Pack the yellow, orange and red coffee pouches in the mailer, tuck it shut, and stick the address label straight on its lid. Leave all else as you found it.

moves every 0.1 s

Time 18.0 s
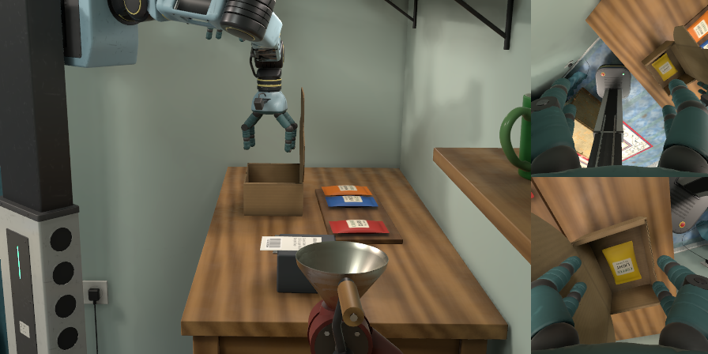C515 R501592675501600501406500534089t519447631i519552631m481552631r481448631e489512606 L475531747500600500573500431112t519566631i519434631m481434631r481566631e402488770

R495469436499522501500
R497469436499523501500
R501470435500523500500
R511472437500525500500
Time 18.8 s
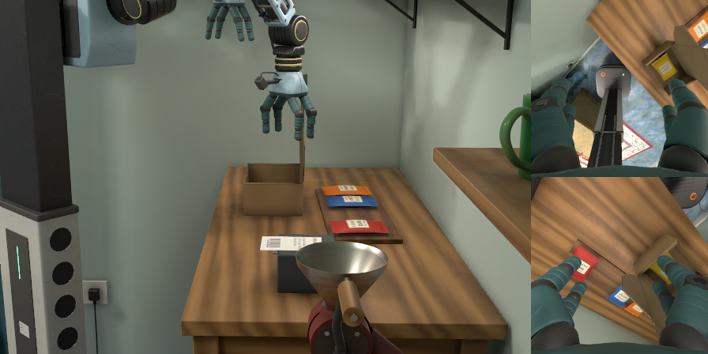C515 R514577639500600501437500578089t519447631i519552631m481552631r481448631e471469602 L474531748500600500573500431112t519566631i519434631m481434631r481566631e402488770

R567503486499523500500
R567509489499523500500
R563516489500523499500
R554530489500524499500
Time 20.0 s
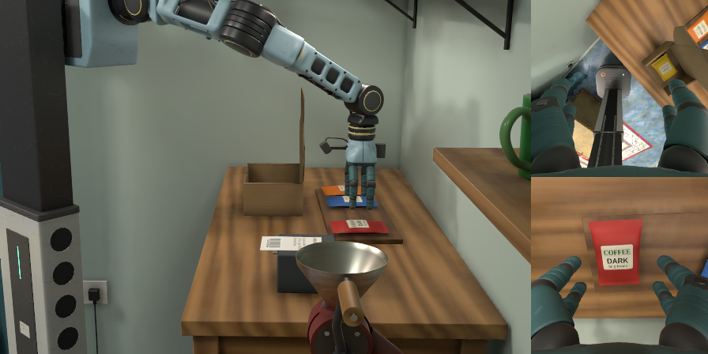C515 R551614630499600500502500600089t519447631i519552631m481552631r481448631e489520607 L475531748500600500573500431112t519566631i519434631m481434631r481566631e402488770

hold
R498499500500500499500
hold
hold
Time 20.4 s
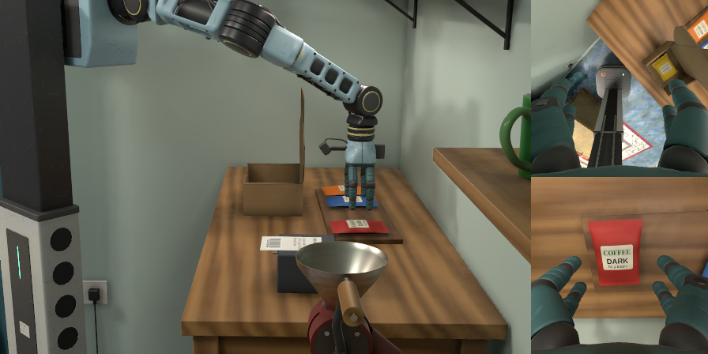C515 R551614630500600500503500600089t519447631i519552631m481552631r481448631e489520607 L475531748500600500573500431112t519566631i519434631m481434631r481566631e402488770

hold
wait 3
R497498499
hold
hold
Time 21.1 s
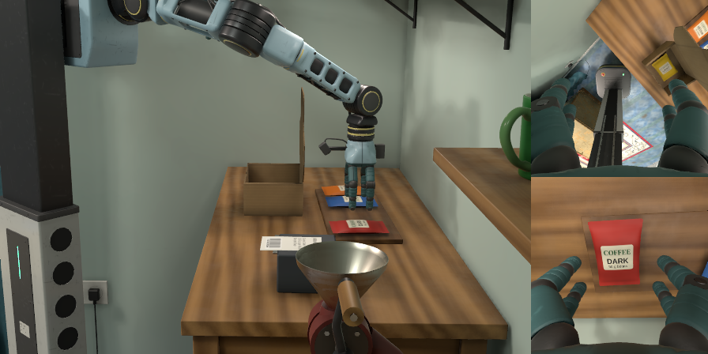C515 R551614630500600500502500600089t519447631i519552631m481552631r481448631e489520607 L475531748500600500573500431112t519566631i519434631m481434631r481566631e402488770

R498499500
hold
hold
R498509499500499500500
R499520498500497500500
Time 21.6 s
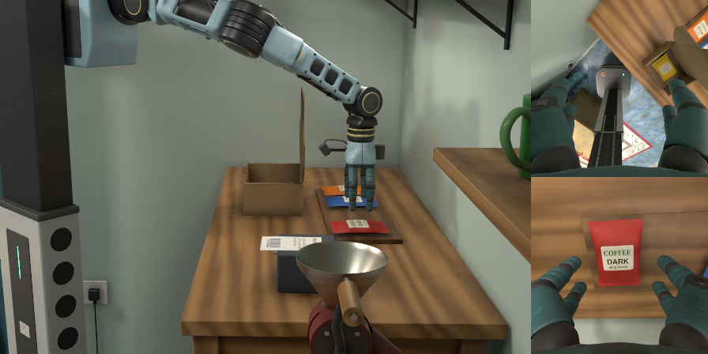C515 R551615630500600500502500600089t519447631i519552631m481552631r481448631e489520607 L475531748500600500573500431112t519566631i519434631m481434631r481566631e402488770

R499531498
R499534499
R498530500
R498523500
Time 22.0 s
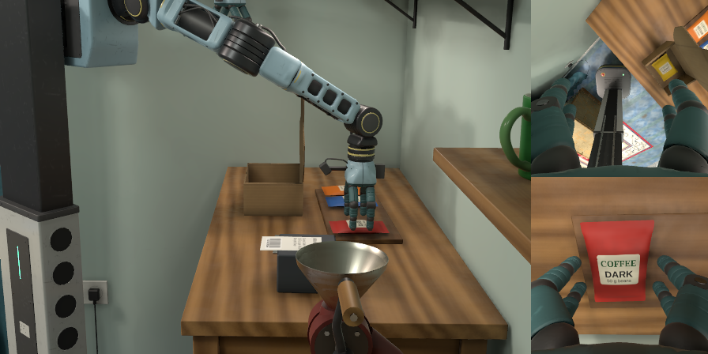C515 R551626629499600500500500600089t519447631i519552631m481552631r481448631e488530612 L475531748500600500573500431112t519566631i519434631m481434631r481566631e402488770

R498515500
R498509500
R498504500
hold
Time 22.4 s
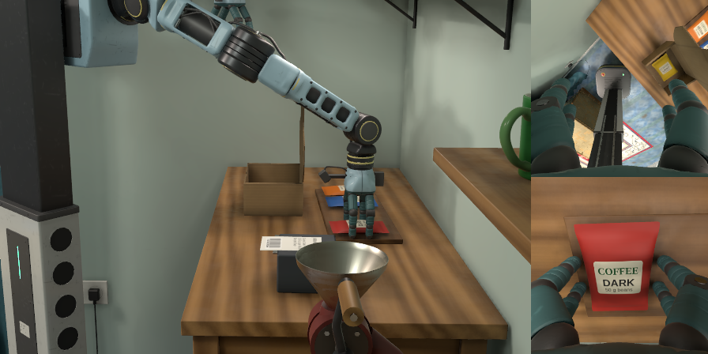C515 R551629629499600500500500600089t519447631i519552631m481552631r481448631e488533614 L475531748500600500573500431112t519566631i519434631m481434631r481566631e402488770

hold
hold
Rt500507500i500494500m500494500r500507500
Rt500514500i500488500m500488500r500513500
Ri500488500m500488500r500513500
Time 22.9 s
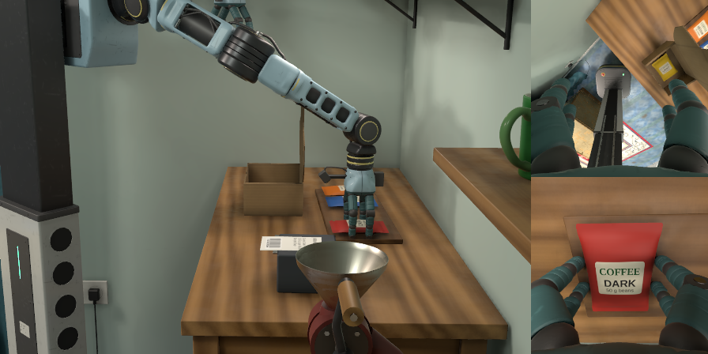C515 R551630629500600500500500600080t519453630i519549631m481549631r481452631e488533614 L475531748500600500573500431112t519566631i519434631m481434631r481566631e402488770

Rt500502501i500498501m500497501r500503501
Rt500504501i500492501m500491501r500507501
Rt500507501i500486501m500486501r500511501
R498496500t500509500i500485500m500484500r500514500
R498483500m500486500
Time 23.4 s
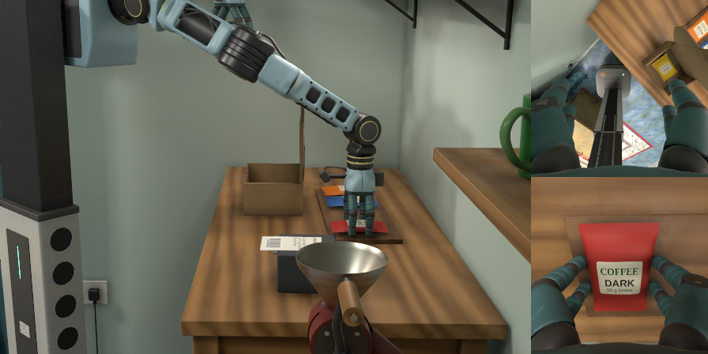C515 R551629629500600500500500600074t519455631i519545632m481545631r481455631e488533614 L475531748500600500573500431112t519566631i519434631m481434631r481566631e402488770

R498466500
R496450501500496499500i500489500
R493441502500492500500t500507500
R489434504500486500500
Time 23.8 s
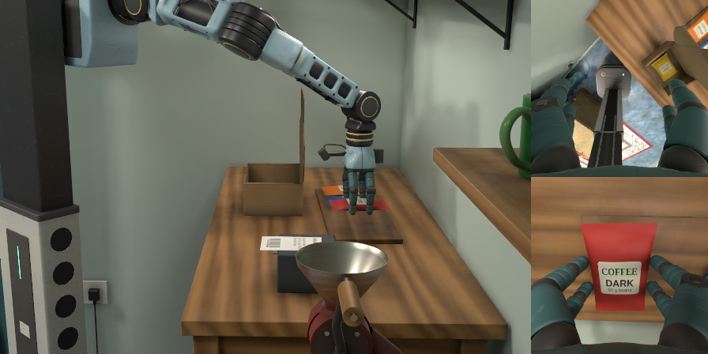C515 R551614630501600500495500600070t519457631i519543632m481543632r481457631e488521608 L475531748500600500573500431112t519566631i519434631m481434631r481566631e402488770

R486431506500482501500
R483429508500478501500e496428493
R479430509500477501500e491432496
R472436509500476501500e484437496
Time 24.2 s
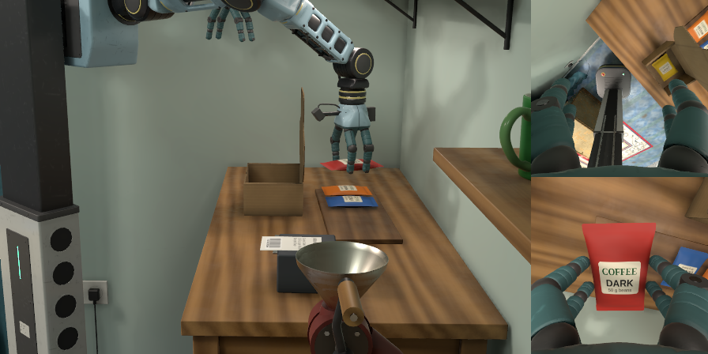C515 R546591633501600499471501596069t519458631i519542632m481543632r481458631e488497604 L475531748500600500573500431112t519566631i519434631m481434631r481566631e402488770

R462445508500476501500
R450460509501475501500
R440472509501476501500
R433484510501476501500
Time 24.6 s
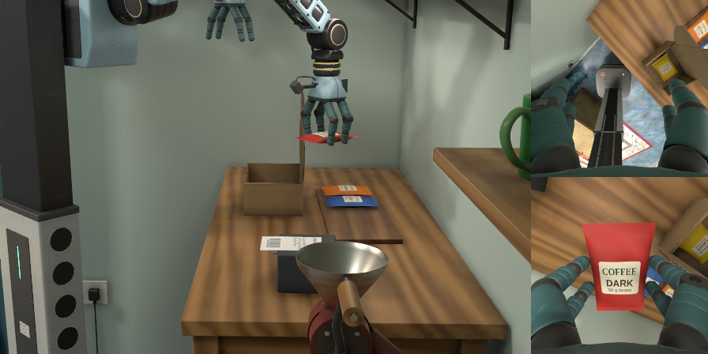C515 R530579636501600500446501584068t519458631i519542632m481542632r481458631e479478603 L475531748500600500573500431112t519566631i519434631m481434631r481566631e402488770

R429490511500477501500
R430496514500476501500
R435501520500476501500
R447507530500475501500
